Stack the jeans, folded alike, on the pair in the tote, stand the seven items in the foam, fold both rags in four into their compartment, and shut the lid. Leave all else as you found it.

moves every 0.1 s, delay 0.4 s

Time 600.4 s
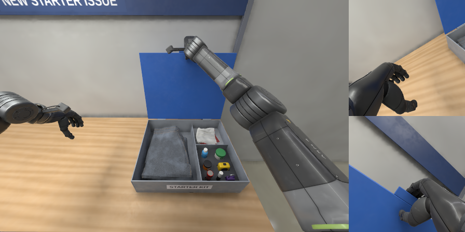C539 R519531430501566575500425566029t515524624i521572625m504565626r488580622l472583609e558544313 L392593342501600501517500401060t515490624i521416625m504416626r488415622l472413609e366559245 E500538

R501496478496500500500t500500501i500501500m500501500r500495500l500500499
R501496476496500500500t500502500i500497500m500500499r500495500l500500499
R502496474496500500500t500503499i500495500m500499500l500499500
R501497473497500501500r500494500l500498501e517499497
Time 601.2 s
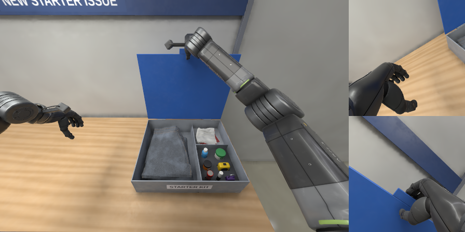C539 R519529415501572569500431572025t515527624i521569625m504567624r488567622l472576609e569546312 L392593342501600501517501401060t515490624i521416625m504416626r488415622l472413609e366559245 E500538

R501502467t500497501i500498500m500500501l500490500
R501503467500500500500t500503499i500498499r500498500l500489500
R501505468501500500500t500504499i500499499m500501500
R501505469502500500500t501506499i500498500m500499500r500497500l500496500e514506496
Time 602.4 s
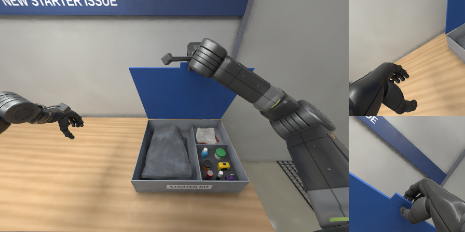C539 R519534378501572570500430572016t515532624i521562625m504563625r488559622l473561609e588552308 L392593342501600500517500401060t515490624i521416625m504416626r488415622l472413609e366559246 E500538

R501505485501500500500r500505500l500505500
R501505487501500500500t500498501
R501505489501500500500
R501504490
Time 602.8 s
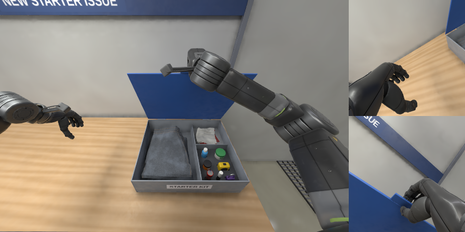C539 R519537370501570572500428570012t515533624i521560625m504561625r488558622l473559609e590555307 L392593342501600501517500401060t515490624i521416625m504416626r488415622l472413609e366559246 E500538

R501503492t500501500
R501503493t500502500
R502502494501500500500
R502502495t500503499
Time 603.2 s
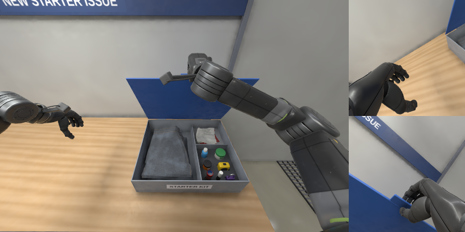C539 R519539365501569573500427569016t515530625i521562626m504562626r488562622l473564609e592556307 L392593342501600501517501401060t515490624i521416625m504416626r488415622l472413609e366559246 E500538

hold
Rt499503499
hold
Rt499503499
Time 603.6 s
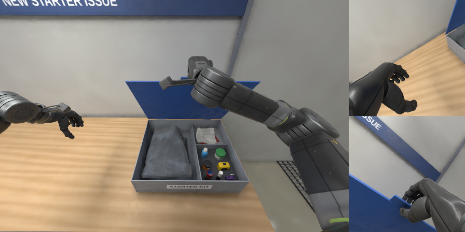C539 R519541362501568573500427568017t515530625i521562626m504562626r488562622l473564609e592557307 L392593342501600501517501401060t515490624i521416625m504416626r488415622l472413609e366559246 E500538

hold
R501498500t500503499
R501498501t500503499 B498500500
R501499502 B497500500
R501499502 B496500500
R501499503 B495500500
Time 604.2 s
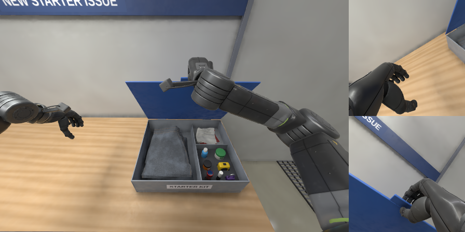C539 R519541361501568573500427568015t515531624i521562626m504562626r488562622l473564609e592558307 L392593342501600501517501401060t515490624i521416625m504416626r488415622l472413609e366559246 E500538

R502499506 B493500500
R502499507 B492500500
R502498508t500503500 B491500500
R501498509 B490500500
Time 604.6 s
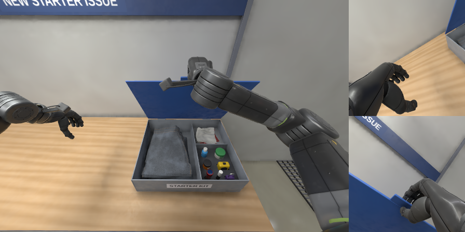C539 R519541363501568573500427568015t515532624i521562626m504562626r488562622l473564609e592558307 L392593342500600501517501401060t515490624i521416625m504416626r488415622l472413609e366559246 E500538

R501499510e499497500 B488500500
R501499511 Le501502501 B488500500
R502498512 B487500500
R501500513 L501500499499500500500 B486500500
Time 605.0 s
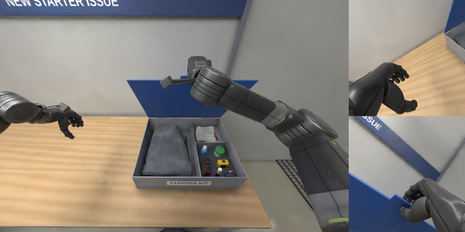C539 R519541366501568573500427568015t515532624i521562626m504562626r488562622l473564609e592558307 L392593342501600501517501401060t515490624i521416625m504416626r488415622l472413609e366559246 E500538

R501497514 B485500500
R502499514 B485500500
R502499514t500501500 B484500500
R502499516t500501499e498498501 B483500500
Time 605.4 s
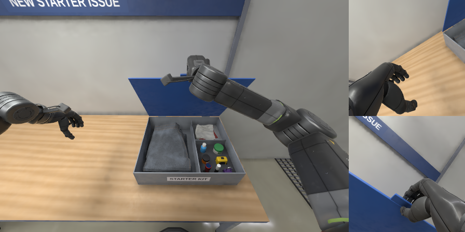C539 R519542371501568573500427568014t515533624i521562626m504562626r488562622l473564609e591558307 L392593342500600500517500401060t515490624i521416625m504416626r488415622l472413609e366559246 E500538

R501498515e495496502 B483500499
R501498515e495499502 B483500499
R501499516e495500502 B483500500
R502499517e495499502 B483500500
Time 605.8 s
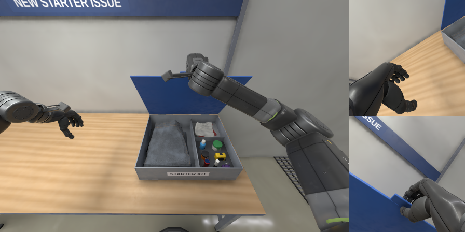C539 R519541377501568573500427568014t515533625i521562626m504562626r488562622l473564609e590558307 L391593342501600500517500401060t515490624i521416625m504416626r488415622l472413609e366559246 E500538

R502499517t501503500e495499502 B482500500
R502499516e495498502 B482500500
R501499516 B483500500
R501499516 B483500500
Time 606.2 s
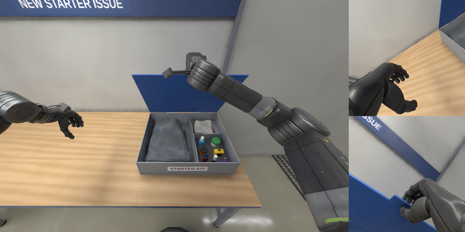C539 R519541385501568573500427568015t515531624i521562626m504562626r488562622l473564609e588558309 L391593342501600500517500401060t515490624i521416625m504416626r488415622l472413609e366560247 E500538

R501499517 B483500500
R502499516t500502499 B483500500
R502498515 B484500500
R501499514 B485500500
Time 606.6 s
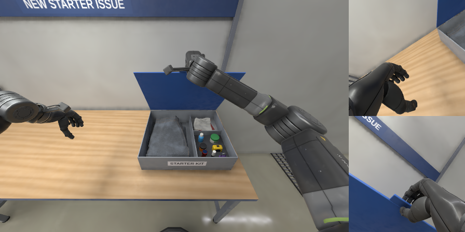C539 R519541392501568573500427568015t515532625i521562626m504562626r488562622l473564609e586557310 L391593342501600500517500401060t515490624i521416625m504416626r488415622l472413609e366560247 E500538

R501498513 B486500500
R502499514 B486500500
R502498512 B487500500
R501498511t500502500 B487500500
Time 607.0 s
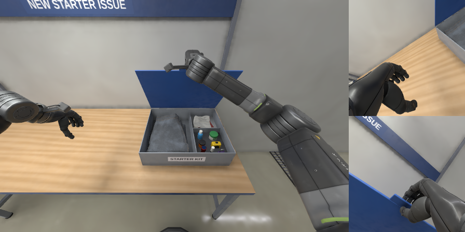C539 R519542398501568573500427568014t515532624i521562626m504562626r488562622l473564609e584557310 L391593342501600500517500401060t515490624i521416625m504416626r488415622l472413609e366560246 E500538

R501498510 B488500500
R502499509 B489500500
R502499508 B491500500
R501499507 B492500500
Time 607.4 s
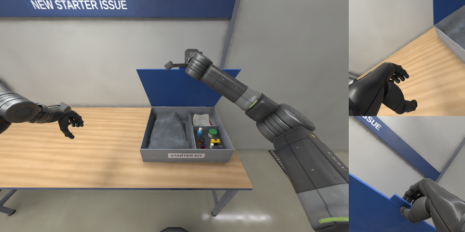C539 R519541405501568573500427568015t515532624i521562626m504562626r488562622l473564609e581557311 L392593342501600500517500401060t515490624i521416625m504416626r488415622l472413609e366560247 E500538

R501499506 B493500500
R502499505 B494500500
R502498504 B496500500
B497500500
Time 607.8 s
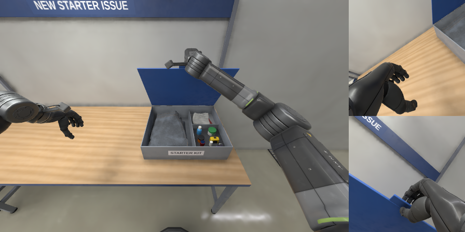C539 R519541409501568573500427568015t515531625i521562626m504562626r488562622l473564609e578556312 L392593342501600500517500401060t515490624i521416625m504416626r488415622l472413609e366560247 E500538

R501499501
hold
hold
Rt500503499
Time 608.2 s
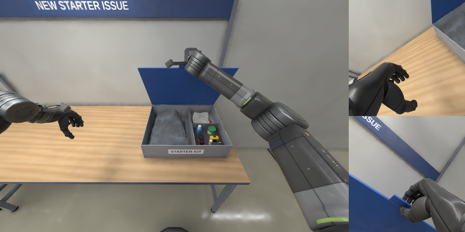C539 R519541411501568573500427568015t515531625i521562626m504562626r488562622l473564609e577556312 L392593342501600500517500401060t515490624i521416625m504416626r488415622l472413609e366560247 E500538

R502500496
R502502494
R501503493501500501500
R501503492
R501503491501500500500
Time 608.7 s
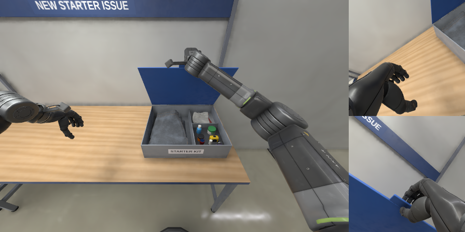C539 R519541411501568573500426568015t515532625i521562626m504562626r488562622l473564609e576556312 L392593342501600500517500401060t515490624i521416625m504416626r488415622l472413609e366560246 E500538

R502504490
R502505488501500500500
R501506487
R501508485502500500500
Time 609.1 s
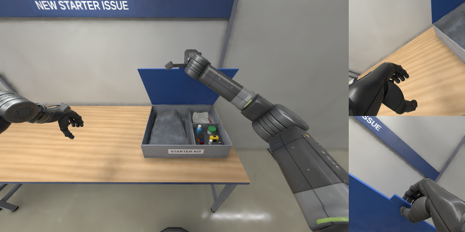C539 R519543409500567574501426567014t515532624i521562626m504562626r488562622l473564609e578558311 L392593342501600500517500401060t515490624i521416625m504416626r488415622l472413609e366559246 E500538

R502509484t499502500
R501511482502500500500
R501511481
R501514480502500500500e511509495
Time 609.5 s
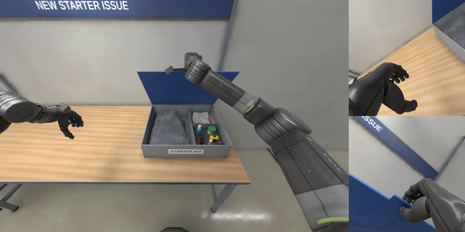C539 R519545405500566575500425566015t515532624i521562626m504562626r488562622l473564609e581560310 L392593342501600500517500401060t515490624i521416625m504416626r488415622l472413609e366559246 E500538

R502516478502500500500t500503499
R502518477502500500500
R501520476502500500500t500504499
R501522475503500500500
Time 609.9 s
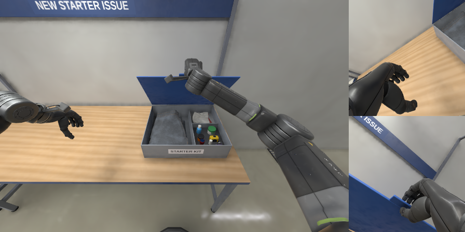C539 R519550398500564577500423564016t515531625i521562626m504562626r488562622l473564609e585565309 L391593342501600500517500401060t515490624i521416625m504416626r488415622l472413609e366559246 E500538

R501524475503500500500t500504499
R501526474503500500500
R501527474503500500500e508518491
R501528475503500500500t501504499e508518490
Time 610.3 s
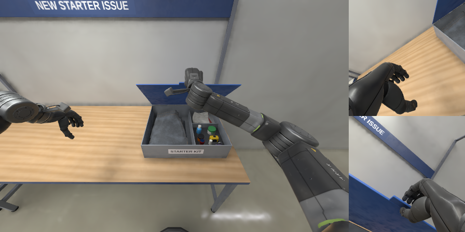C539 R519558389500562579500421562016t515531625i521562626m504562626r488562622l473564609e589571306 L391593342501600500517500401060t515490624i521416625m504416626r488415622l472413609e366559246 E500538

R501530476503500500500e507520489
R501531477503500500500e505521489
R501533478503500500500e504521488
R501532480503500500500e503520488
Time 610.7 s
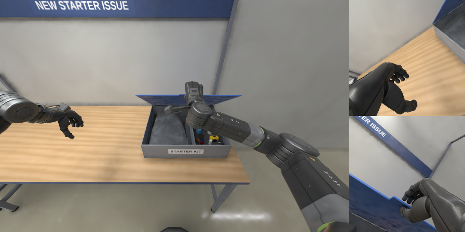C539 R519568379500558581500419558015t514531625i521562626m504562626r488562622l473564609e593579302 L391593342501600500517500401060t515490624i521416625m504416626r488415622l472413609e366559246 E500538

R501532481503500500500e503519488
R501532483503500500500t500505499e502519488
R501531484503500500500e501518488
R501530486503500500500t500505498e500517489
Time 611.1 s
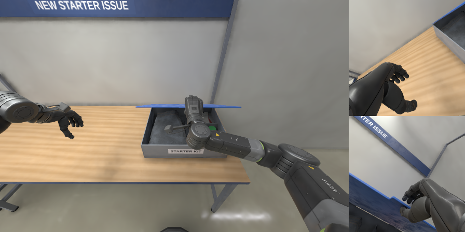C539 R519581370500555584500416555015t515531625i521562626m504562626r488562622l473564609e596587298 L391593342501600500517500401060t515490624i521416625m504416626r488415622l472413609e366559246 E500538

R501529487503500500500e499516490
R501528488503500500500e499514490
R501525489e498512491
R501523491502500500500e498511492
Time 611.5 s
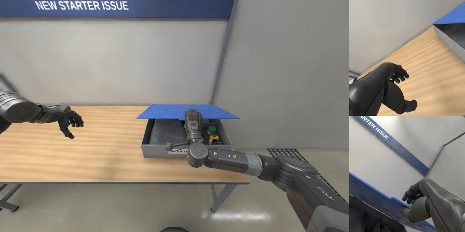C539 R519593364500551586500414551015t515531625i521562626m504562626r488562622l473564609e597595292 L391593342501600500517500401060t515490624i521416625m504416626r488415622l472413609e366559246 E500538

R501522492502500500500e497511493
R501519494e497509495
R501517494501500501500e497507495
R501515495
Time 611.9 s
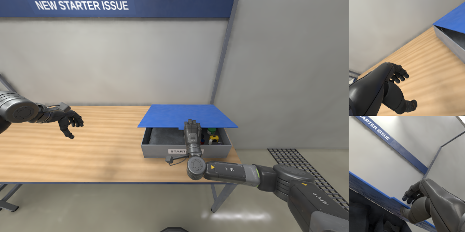C539 R519607359500548588500412548015t515532624i521562626m504562626r488562622l473564609e597601288 L391593342501600500517500401060t515490624i521416625m504416626r488415622l472413609e366560246 E500538

R501513496501500500500t501504500
R501512496
R501509497501500500500
R501508497
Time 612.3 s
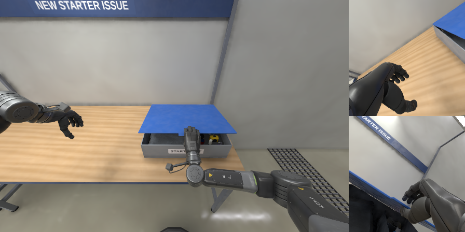C539 R519616357500546589500411546015t515532624i521562626m504562626r488562622l473564609e596605286 L391593342501600500517500401060t515490624i521416625m504416626r488415622l472413609e366560246 E500538

R501508498501500500500
R501507498t501505499
R501505498
hold
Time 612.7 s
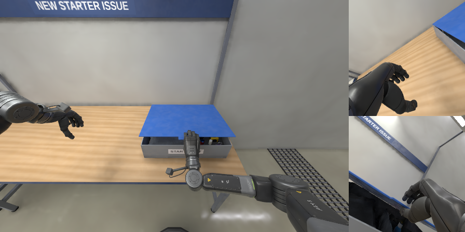C539 R519621356500545590500410545015t515531625i521562626m504562626r488562622l473564609e595607284 L391593342501600500517500401060t515490624i521416625m504416626r488415622l472413609e366560246 E500538

R501500499
hold
hold
hold
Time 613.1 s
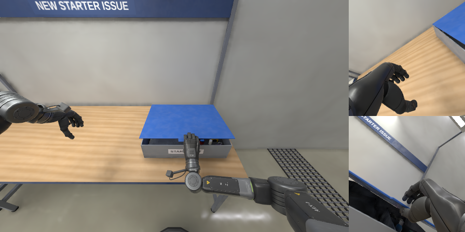C539 R519624355500544590500410544015t515532625i521562626m504562626r488562622l473564609e594609283 L391593342501600500517500401060t515490624i521416625m504416626r488415622l472413609e366560246 E500538

R501499499t500504499
R500500499t500504499
R500502498t500504498
R501504498501501500500
R501505498
R501505497
R500504497
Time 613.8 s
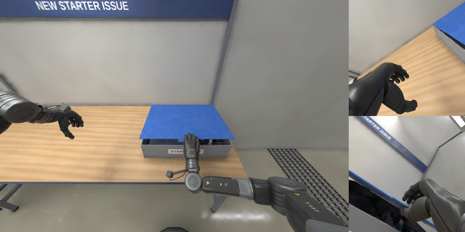C539 R519625355500544590500410544015t515532625i521562626m504562626r488562622l473564609e594609283 L391593342501600500517500401060t515490624i521416625m504416626r488415622l472413609e366560246 E500538

R501504497
R501504497501499500500e499500502
R501505497
R501504498
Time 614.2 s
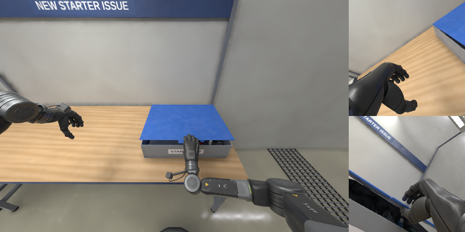C539 R519628355501543590500410543015t515532624i521562626m504562626r488562622l473564609e593610282 L391593342501600500517500401060t515490624i521416625m504416626r488415622l472413609e366560246 E500538

R501504498t501504500
R501504498
R501505498501500500500
R501505498
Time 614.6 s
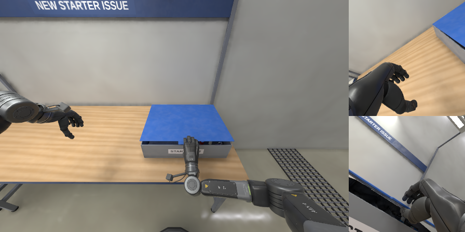C539 R519629354501542591500409542015t515532624i521562626m504562626r488562622l473564609e593610282 L391593342501600500517500401060t515490624i521416625m504416626r488415622l472413609e366560246 E500538

R501505498
R501505499
R500505499
R500505499
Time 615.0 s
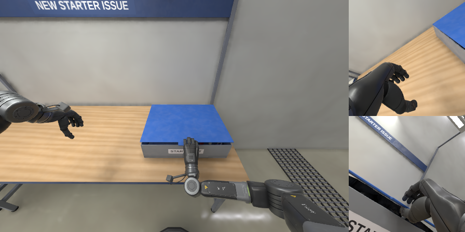C539 R519632354501542591500409542015t515532625i521562626m504562626r488562622l473564609e592611282 L391593342501600500517500401060t515490624i521416625m504416626r488415622l472413609e366560246 E500538

R501504499501500501500
R501504499
R501504499t501504499
R501504499
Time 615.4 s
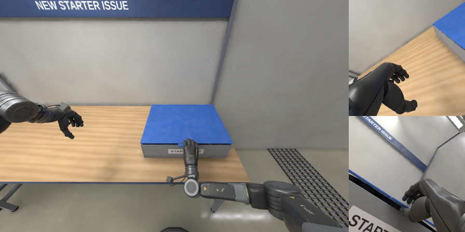C539 R519635354501542591500409542015t515532625i521562626m504562626r488562622l473564609e591612281 L391593342501600500517500401060t515490624i521416625m504416626r488415622l472413609e366560246 E500538

R501503499t500504499
R501503499t500504498
R501503499
R501503499
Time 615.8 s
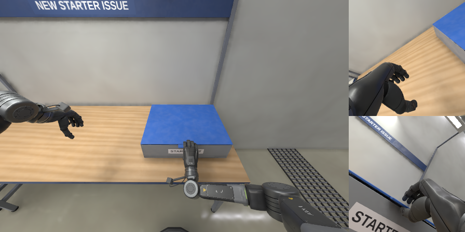C539 R519637354500541591501409541015t515532625i521562626m504562626r488562622l473564609e590613280 L391593342501600500517500401060t515490624i521416625m504416626r488415622l472413609e366560246 E500538

R501503499
R501503499t500499501
R501503499t500497502
R501503499
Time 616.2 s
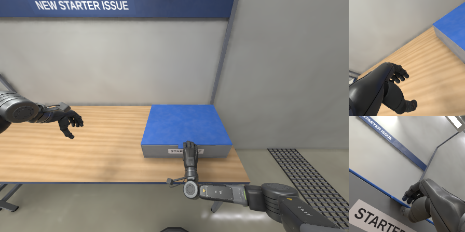C539 R519639354500541591501409541012t515534623i521562626m504562626r488562622l473564609e590614280 L391593342501600500517500401060t515490624i521416625m504416626r488415622l472413609e366560246 E500538

R501503499t500498500
Rt500499500i500499499m500499499
Ri500498499m500498499
hold
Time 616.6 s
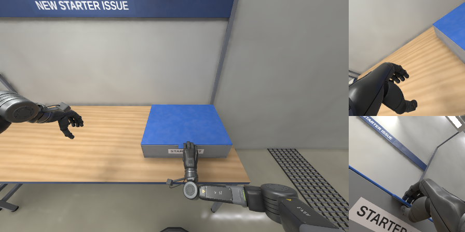C539 R518640354500541591501409541013t515534624i521562626m504562626r488562622l473564609e590615280 L391593342501600500517500401060t515490624i521416625m504416626r488415622l472413609e366560247 E500538

Ri500497499m500497499
R501501500t500498500i500498499m500498499r500501500l500501500
R501500499t500493500i500504499m500504499r500507500l500507500
R501499496t500488500i500511499m500511499r500512500l500511500
R502498492500501499500t500484500i499519499m500516499r500515500l500515500e502498500
R502496489t500482500i500519500m500519500r500517500l500518500
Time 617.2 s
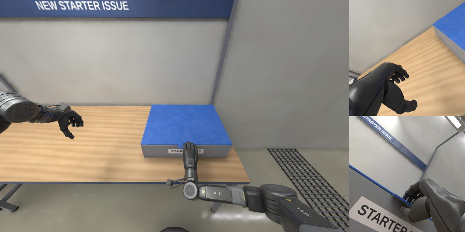C539 R518641354500540592501408540017t515532624i521564626m504564626r488563622l473564609e589615280 L391593342501600500517500401060t515490624i521416625m504416626r488415622l472413609e366560247 E500538

R502496486t500483500i500516501m500516501r500515500l500514499
R502498482i500508501r500511500
R503498481l500504499
R503498482
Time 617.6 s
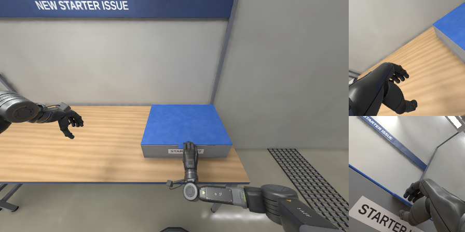C539 R519641352501541591500409541037t515521625i521574625m504573625r488574622l473575610e590615279 L391593342501600500517500401060t515490624i521416625m504416626r488415622l472413609e366560246 E500538

R504498485500499500500
R506498487499499500500
R507497489
R508496489498499500500
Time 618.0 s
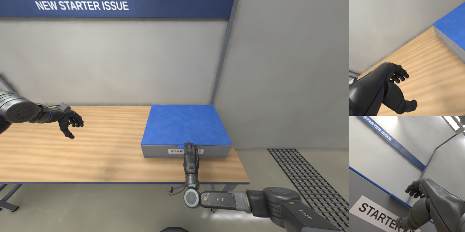C539 R519640346501541591500409541069t515505625i521589626m504589626r488589622l473590609e592616277 L391593342501600500517500401060t515490624i521416625m504416626r488415622l472413609e366560246 E500538

R509496490e512494498
R509495490499498500500
R511494490499499500500
R512494490498499500500
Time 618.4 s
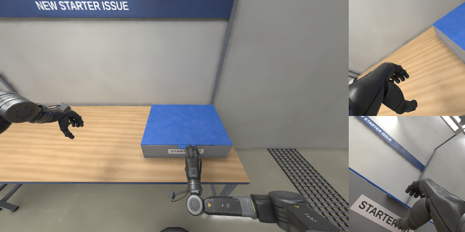C539 R521639340501541591500409541070t515504625i521589626m504589626r488590622l472591609e595616275 L391593342501600500517500401060t515490624i521416625m504416626r488415622l472413609e366560247 E500538

R512494490498499500500
R513493491
R514492491499498500500
R515491491
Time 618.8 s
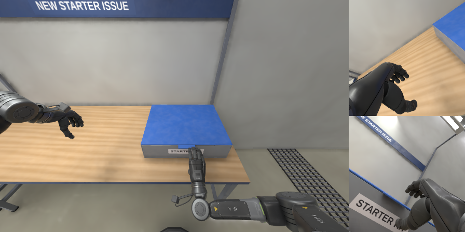C539 R524637336499543590499410543070t515504625i521589626m504589626r488590622l472591609e600613273 L391593342501600500517500401060t515490624i521416625m504416626r488415622l472413609e366560247 E500538

R516491492499499500500
R517491492498499500500
R517490493e518485495
R518489493499499501500
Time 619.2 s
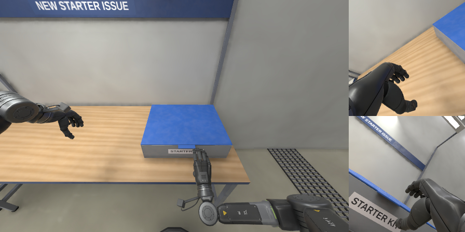C539 R529635332497545589498411545070t515504625i521589626m504589626r488590622l472591609e606610270 L391593342501600500517500401060t515490624i521416625m504416626r488415622l472413609e366560247 E500538

R519489494499499501500
R520489494498498500500
R519489496
R518490496499499500500
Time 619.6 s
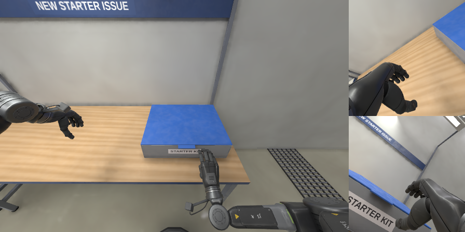C539 R535631329496547588497412547070t515504625i521589626m504589626r488590622l472591609e613605267 L391593342501600500517500401060t515490624i521416625m504416626r488415622l472413609e366560247 E500538

R514493498
R510495499
R506497499
R503498499499500500500
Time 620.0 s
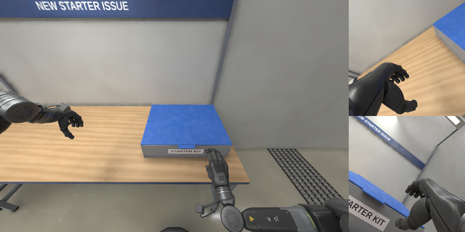C539 R543627327494549587496413549070t515504625i521589626m504589626r488590622l472591609e621598264 L391593342501600500517500401060t515490624i521416625m504416626r488415622l472413609e366560247 E500538

hold
R500499501500500500500
hold
R501500500
